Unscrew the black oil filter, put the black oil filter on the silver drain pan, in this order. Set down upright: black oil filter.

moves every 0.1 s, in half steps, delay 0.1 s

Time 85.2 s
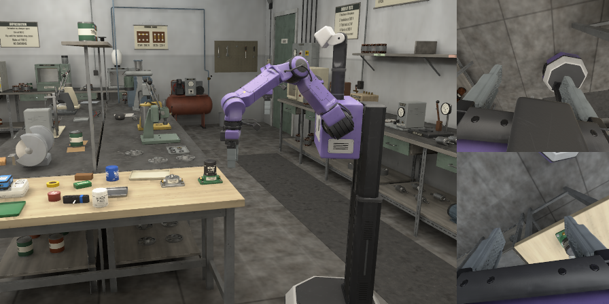C513 R556581831500600500489500401094e627545873 L508601638500600500511500599094e570516685

hold
R488504494500508500500
R468510489500522500500e473484491
R442518481500542500500e450476484
R418526473500560500500e431468476
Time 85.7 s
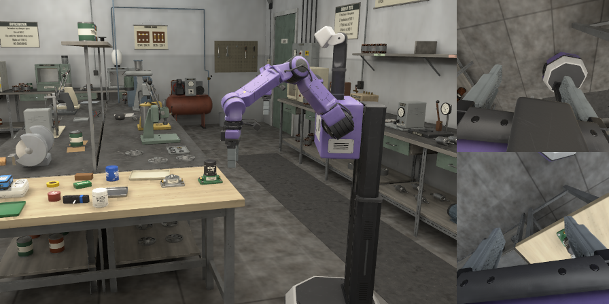C513 R553582830500600500480500402094e624542872 L508601638500600500511500599094e570516685

R399534464500572500500e416454463
R384542458500580500500e402446449
R375548456499582503500e394448436
R369550454499584503500e392448423
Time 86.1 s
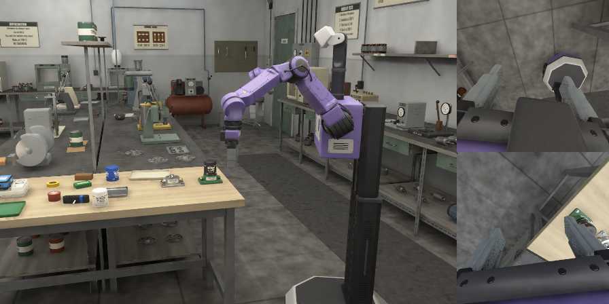C513 R537587824501600500444501417094e610535865 L508601638500600500511500599094e570516685

R369554454499584503500e390460413
R369556454499584503500e390472409
R369560454502584504500e389490407
R370564456502584504500
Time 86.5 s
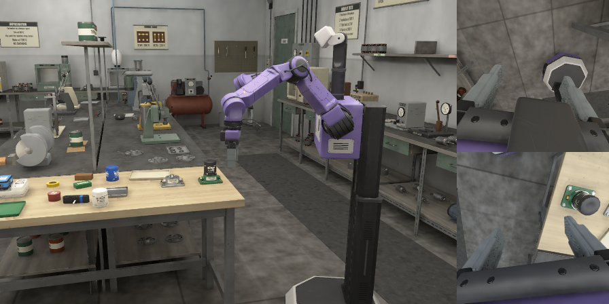C513 R517596817501600500414501449094e592529851 L508601638500600500511500599094e570516685

R375570456502584504500
R377574457500584504500
R381582459500584504500
R385586460500584504500e406576405
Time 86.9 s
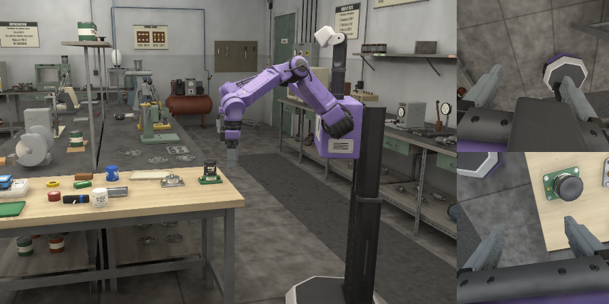C513 R501605811501600500401501485094e580531840 L508601638500600500511500599094e570515685

R393596462501584502500
R401606465501584502500
R417618471501584502500
R435628476500584504500
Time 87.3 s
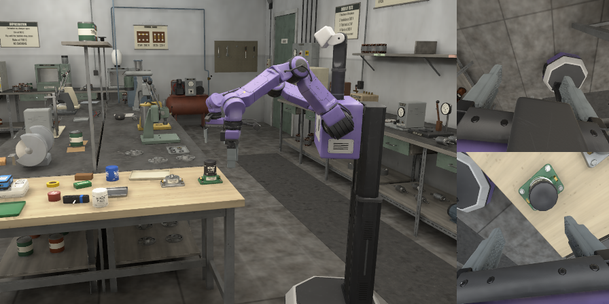C513 R485620806502600500404502529094e565544824 L508601638500600500511500599094e570516685

R456634483500578504500
R475634490502572504500
R488626497502560504500
R495610498501548502500
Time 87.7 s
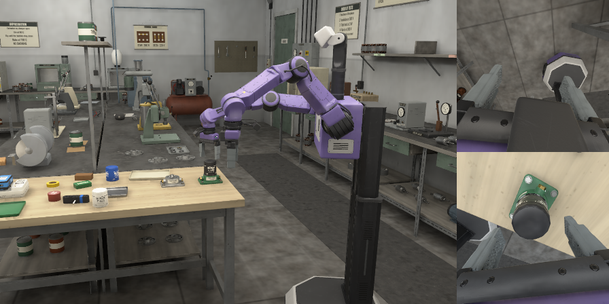C513 R478640803501600500424501565094e559563814 L508601638500600500511500599094e570516685

R496588502501534502500
R498566501501522502500
R498544501
R500524500501506502500
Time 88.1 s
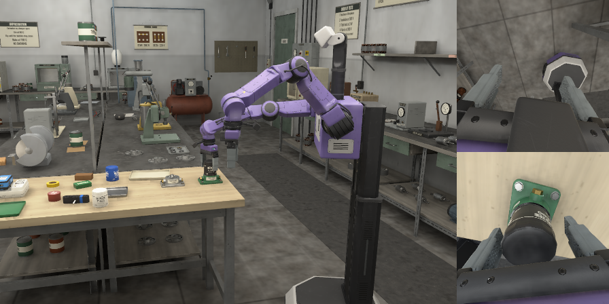C513 R477653803501600500437500578094e558575810 L508601638500600500511500599094e570516685

R500510500
hold
hold
R500500500500500500482
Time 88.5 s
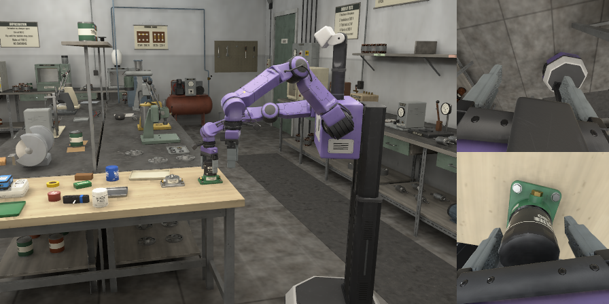C513 R477656803500600500439500579094e558577809 L508601638500600500511500599094e570516685

R502500495
R505500491500500500460
R504500494500500500460
R501500497500500500490
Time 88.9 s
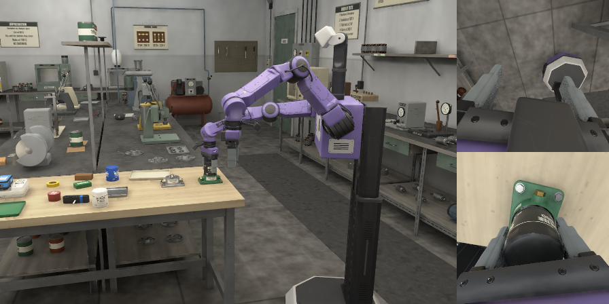C513 R478656802500600500439500579070e558576809 L508601638500600500511500599094e570516685

R501500497500500500490
R501500497500492500490
R501500497500450500500
R501498497500402500500
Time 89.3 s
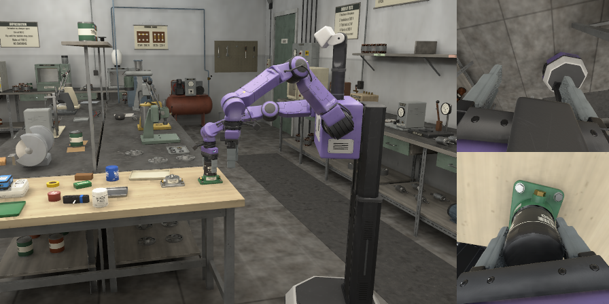C513 R478656802500600500438500578070e558575809 L508601638500600500511500599094e570516685

R499498498500358500500
R498498496500336500500
R498498496500326500500
R498498496500326500500
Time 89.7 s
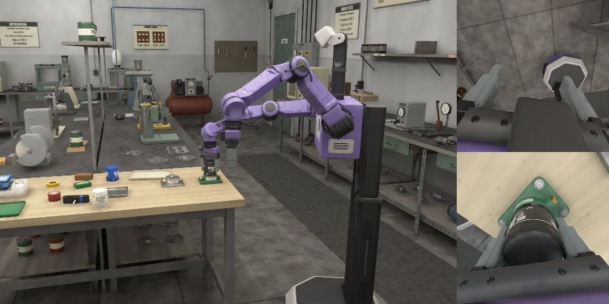C513 R478656802500600500403500524069e558575810 L508601638500600500511500599094e570516685

R498498496500322500500
R498500496500324500500
R497500495500324500500
R497500495500324500500
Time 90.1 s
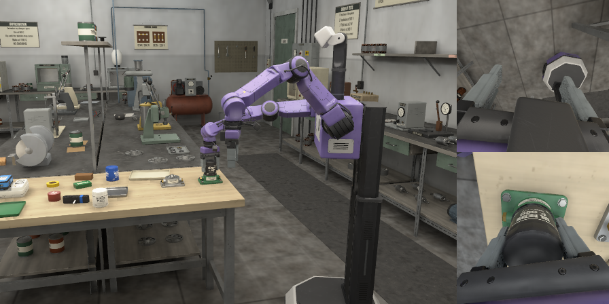C513 R479655802500600500420500440069e558575811 L508601638500600500511500599094e570516685

R497500495500324500500
R497498495500324500500
R497498495500324500500
R498498496501324502500
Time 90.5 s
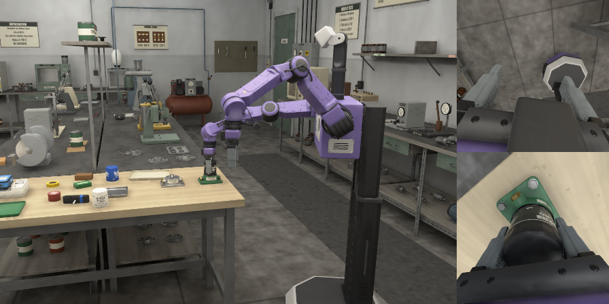C513 R478656803500600500508500400069e558576812 L508601638500600500511500599094e570516685

R497498495500324500500
R497498495500326500500
R497498495500330500500
R497498495500330500500e501512506
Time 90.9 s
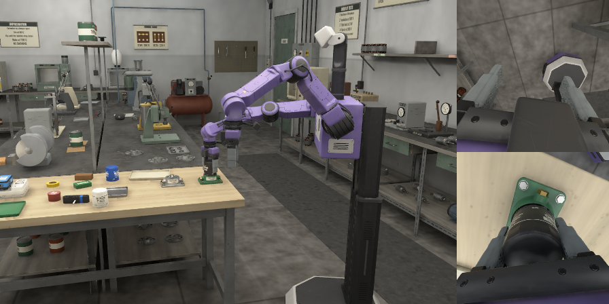C513 R478656803500600500584500446069e558577812 L508601638500600500511500599094e570516685

R497498495500330500500
R497498495500330500500
R497498495500332500500
R497498495500332500500
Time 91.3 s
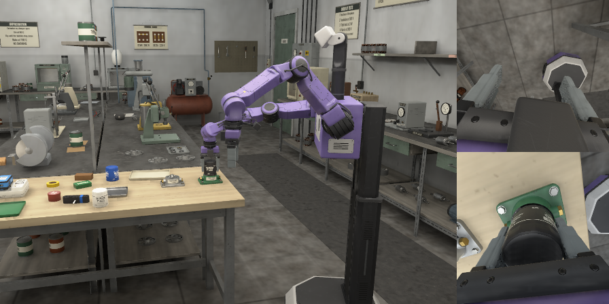C513 R478656803500600500595500532069e558578814 L508601638500600500511500599094e570516685

R497498495500330500500
R497498495499330498500
R497498495499330498500
R497498495500338500500
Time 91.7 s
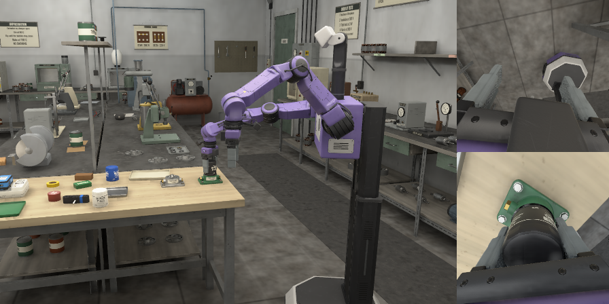C513 R478655803500600500535500594069e559579814 L508600638500600500511500599094e570516685

R497498495500380500500
hold
R497498495500470500500
hold
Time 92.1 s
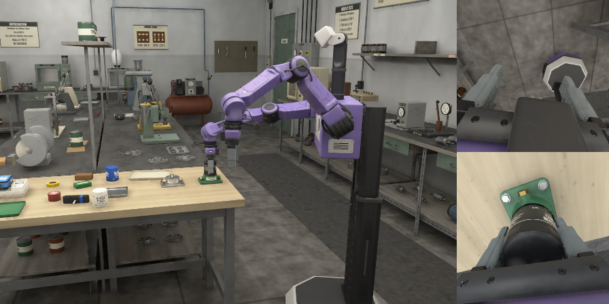C513 R478655803500600500485500599069e559579815 L508601638500600500511500599094e570516685

hold
hold
R498498496500500500514
R499498498500508500513
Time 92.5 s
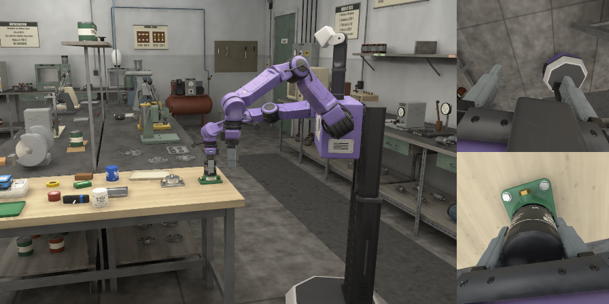C513 R478655803500600500483500598070e559579815 L508601638500600500511500599094e570516685

R500498500499548498500
R502500504499598498500e501500502
R502500504500638500500
R503498501500658500500
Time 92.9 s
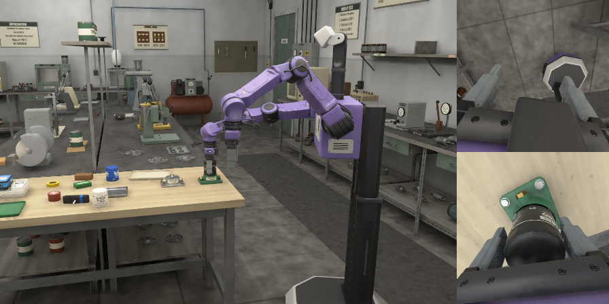C513 R478655802500600500520500598082e558579815 L508601638500600500511500599094e570516685

R501498502502666499500
R500498500502668499500
R500500500500668500500
R500500500500668500500e500498500
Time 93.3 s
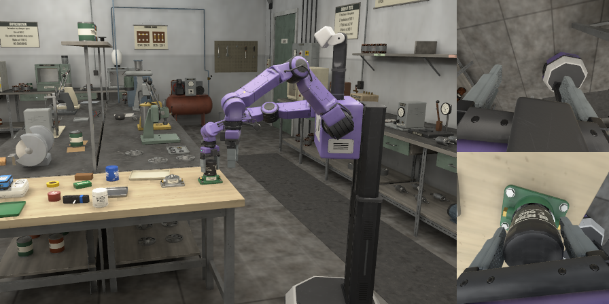C513 R478655802500600500588500547082e558577814 L508601638500600500511500599094e570516685

R502500499500668500500
R501500502500668500500
R502500499500668500500
R500500500500668500500
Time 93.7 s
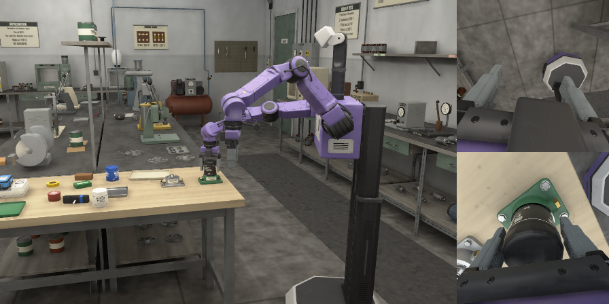C513 R478655803500600500592500461082e558576814 L508601638500600500511500599094e570516685

R502500499499670498500
R500500500499670498500
R500498500500668500500
R500498500500668500500
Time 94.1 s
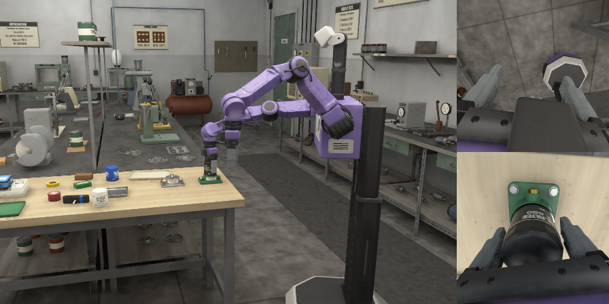C513 R478655802500600500538500407082e558576813 L508601638500600500511500599094e570516685

R500498500500668500500
R501500502500668500500e499498498
R501500502500668500500
R500500500500668500500
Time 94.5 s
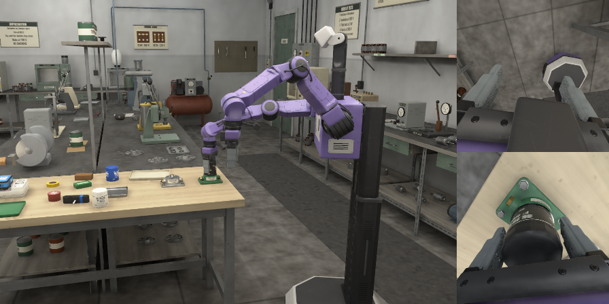C513 R478655802500600500442500418082e558574812 L508601638500600500511500599094e570516685

R500500500500670500500
R500500500500670500500
R500498500500668500500
R500498500500668500500
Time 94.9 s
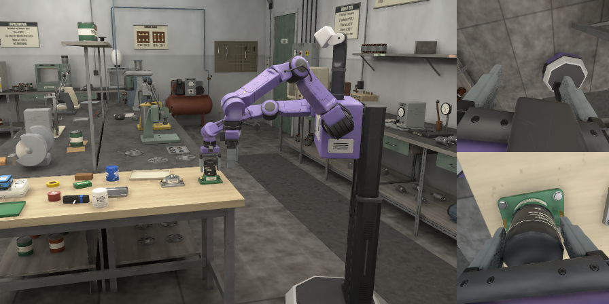C513 R479655802500600500401500483082e558574811 L508601638500600500511500599094e570516685

R500498500500668500500
R500500500500660500500
R500500500500620500500
hold
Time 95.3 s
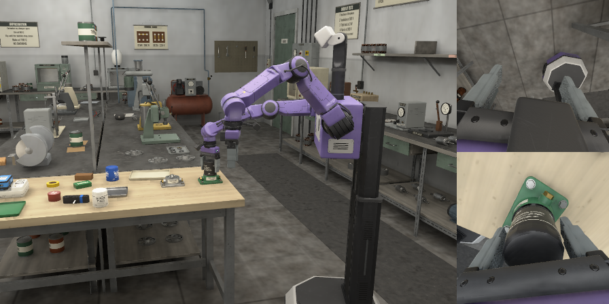C513 R478655802500600500423500564082e558573809 L508601638500600500511500599094e570516685

hold
R500500500500510500500
hold
hold
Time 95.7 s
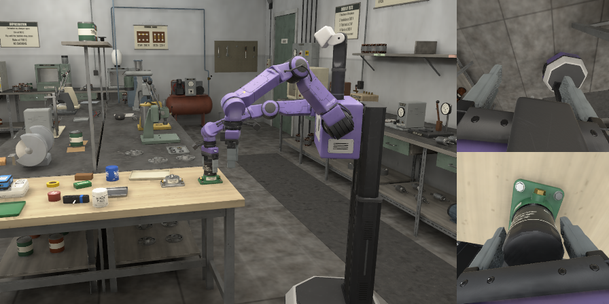C513 R478655802500600500439500579082e558573809 L508601638500600500511500599094e570516685

hold
R502500499500500500460
R502500499500500500460
R500500500500500500460
R500500500500500500490
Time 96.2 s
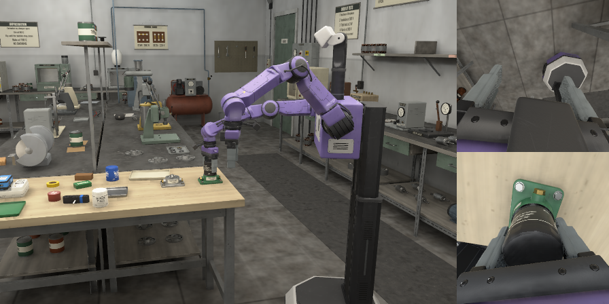C513 R478655802500600500439500579069e558573809 L508601638500600500511500599094e570516685

R502500499500490500490
R502500499500450500490
R502500499500402500500
R502500499500362500500
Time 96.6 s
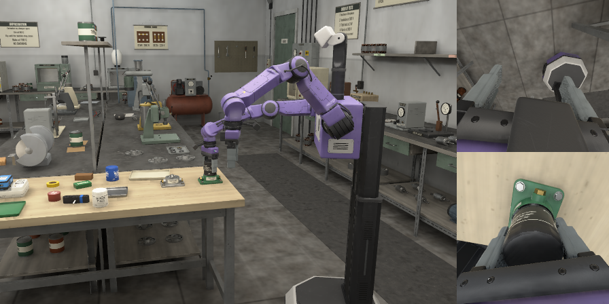C513 R478655802500600500430500572069e558573809 L508601638500600500511500599094e570516685

R500500500500342500500e501508515 Le501500502
R500500500500334500500
R500500500500332500500
R500500500500332500500
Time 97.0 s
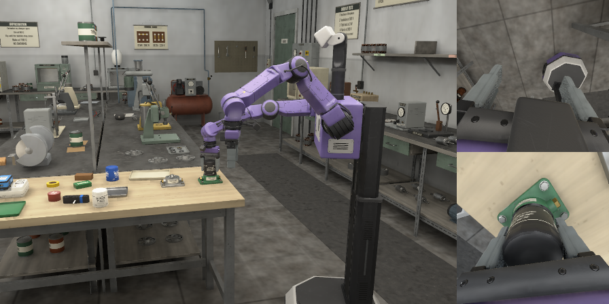C513 R478655802500600500400500499069e558574811 L508601638500600500511500599094e570516685

R500500500500332500500
R500500500500332500500
R500500500500330500500
R500500500499330498500
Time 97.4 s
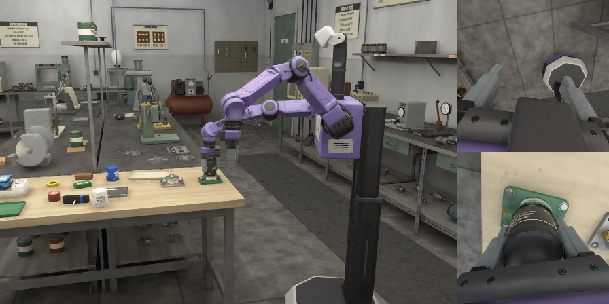C513 R479655802500600500438500422069e558574812 L508601638500600500511500599094e570516685

R500500500499330498500
R500500500499332498500
R499500498500332500500
R499500498500332500500
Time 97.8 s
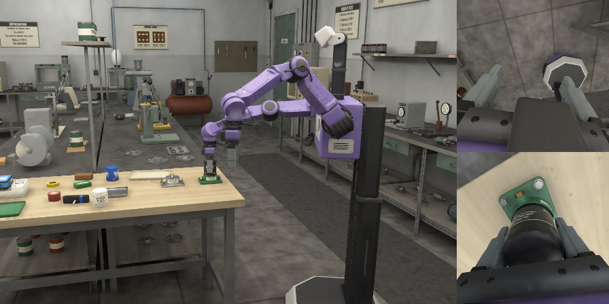C513 R479655803500600500522500403069e558575813 L508601638500600500511500599094e570516685

R499500498500330500500e503508512
R499500498500330500500
R499500498500330500500
R499498498500332500500
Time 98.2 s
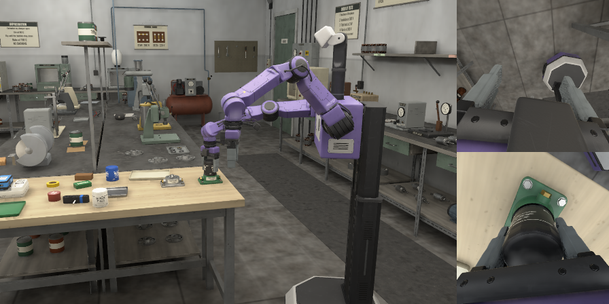C513 R479655803500600500590500456069e558576814 L508601638500600500511500599094e570516685

R499498498500332500500
R501496497500332500500
R501494497500330500500
R501494497500330500500
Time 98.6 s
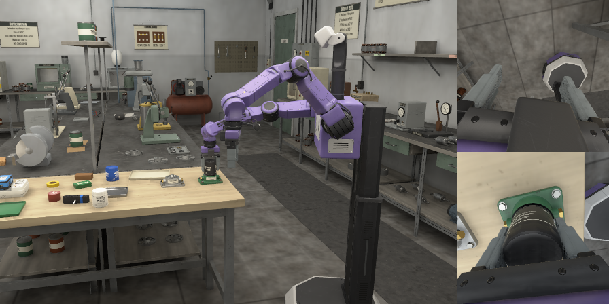C513 R478655803500600500591500542069e558577815 L508601638500600500511500599094e570516685

R501492497500330500500
R501492497500332500500e501510506
R501490497500340500500
R501490497500382500500
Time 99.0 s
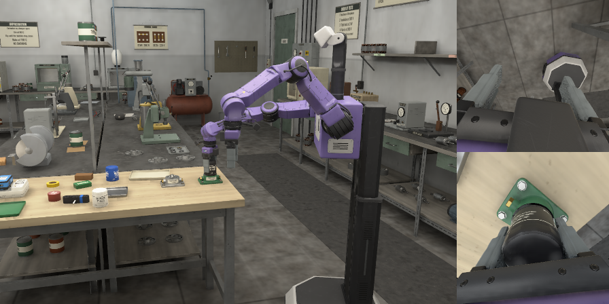C513 R478655803500600500524500597069e559578816 L507601638500600500511500599094e570516685

R501490497500428500500
hold
hold
hold
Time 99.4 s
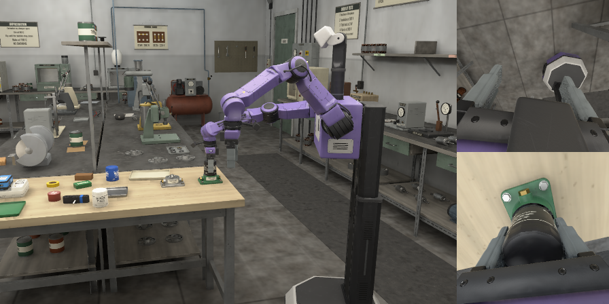C513 R478655803500600500484500599069e559578817 L507601638500600500511500599094e570516685

hold
R502496499500500500514
R500500500500508500513
R503504501500550500500
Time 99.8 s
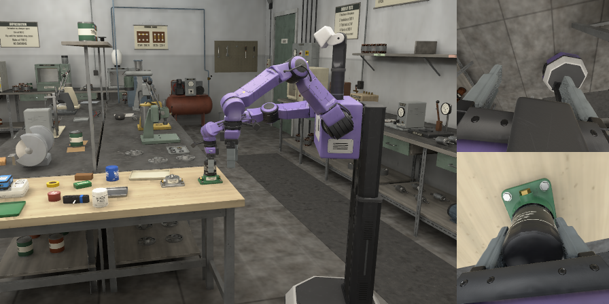C513 R478654802500600500482500598083e559578816 L508601638500600500511500599094e570516685

R501508502499598498500
R500504500500638500500
R500502500500658500500
R500498500502666499500
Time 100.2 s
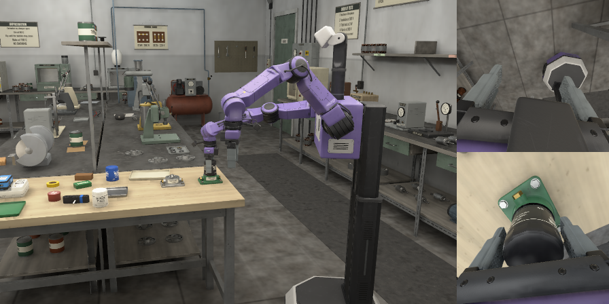C513 R478655802500600500530500595082e559578815 L508601638500600500511500599094e570516685

R501498502500668500500
R500500500500668500500e497500495
R500500500500668500500
R500500500499668498500
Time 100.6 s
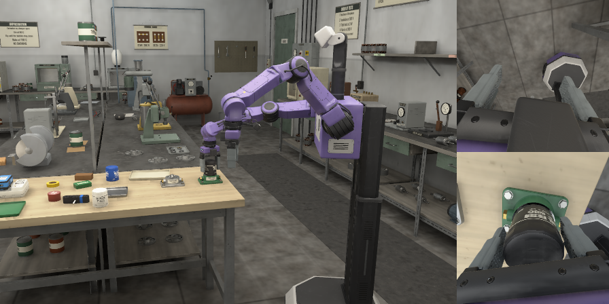C513 R478655802499600500593500537082e558577815 L508601638500600500511500599094e570516685

R501500502499670498500
R501498502500670500500
R502498499502668499500
R502500499502668499500
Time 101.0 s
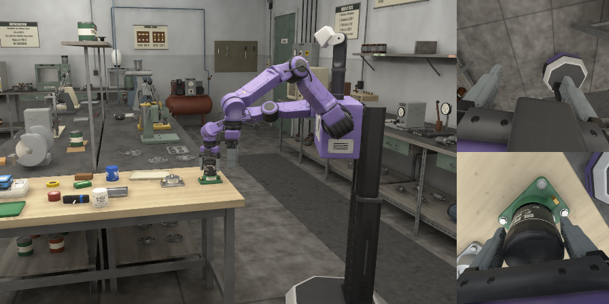C513 R478655803500600500587500451082e558576814 L508601638500600500511500599094e570516685

R500500500500668500500
R501500502500668500500
R500498500500668500500e499500498
R501500502500668500500
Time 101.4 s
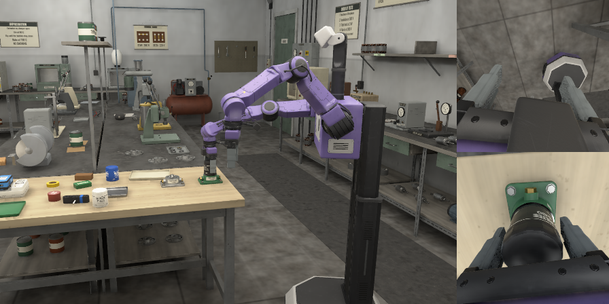C513 R478655802500600500517500401082e558575812 L508601638500600500511500599094e570516685

R500500500500670500500
R501500502500670500500
R500498500500670500500
R500500500500668500500
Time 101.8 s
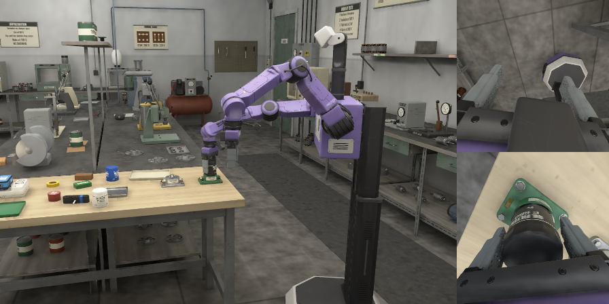C513 R478655803500600500442500418082e558575812 L508601638500600500511500599094e570516685

R500500500500668500500
R500500500500668500500
R500498500500668500500
R500498500500668500500
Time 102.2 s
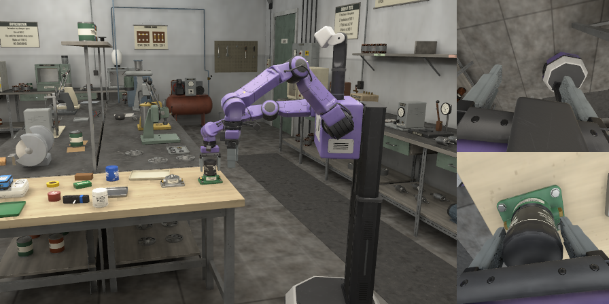C513 R478655802500600500400500494082e558574810 L508601638500600500511500599094e570516685

R500500500500660500500
R500500500500620500500
hold
hold
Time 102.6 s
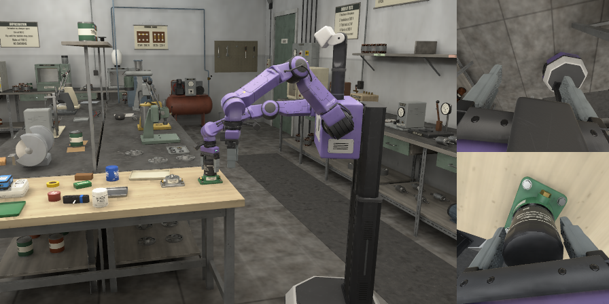C513 R478655802500600500429500570082e558573809 L508601638500600500511500599094e570516685

hold
hold
hold
R502500499500500500460
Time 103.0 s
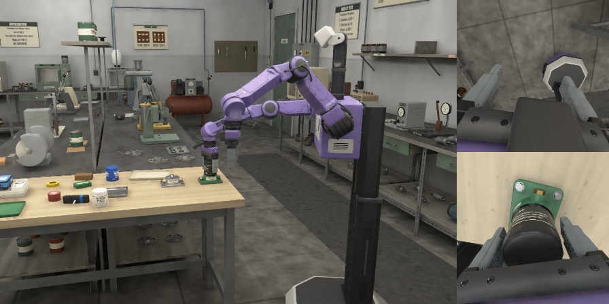C513 R478655802500600500439500579082e558573809 L508601638500600500511500599094e570516685

R500500500500500500460
R500500500500500500460
R500500500500500500490
R500500500500492500490
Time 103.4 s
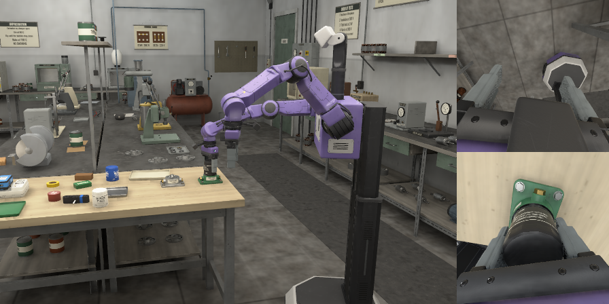C513 R478655802500600500438500579069e558573809 L508601638500600500511500599094e570516685

R500500500500452500490
R500500500500402500500
R500500500500362500500
R500500500500342500500e501504515 Le500500500
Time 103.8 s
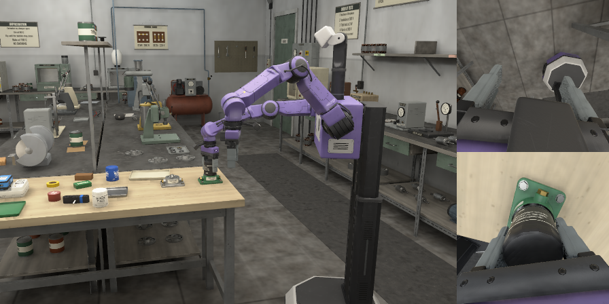C513 R478655802500600500425500566069e558573809 L508601638500600500511500599094e570516685

R500500500500336500500
R500500500500332500500
R500500500498332501500
R500500500498332501500
